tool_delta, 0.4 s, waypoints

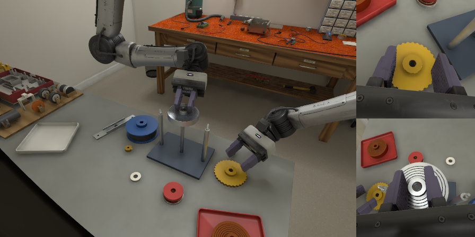R 24 329 493, -23 46 -85, -97 0 26, 27. L 188 471 423, -76 47 -44, -50 0 86, 54. Base. Camera 531, 1 61 79, 100 -2 0

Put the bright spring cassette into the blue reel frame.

R418501542501499499473 L500500500 B500500500
